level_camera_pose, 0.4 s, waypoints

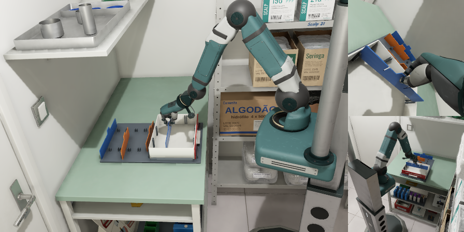R -87 807 1236, -8 96 26, -98 -13 17, 0, tips 15 41 124, 16 54 125, 6 45 63. Base. Camera 920, -4 53 85, 100 8 0
R478702559492596526402487517000t500500500i500500500m500500500 B500500500

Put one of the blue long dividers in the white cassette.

R478708559493597523403488521000t501513495i502488495
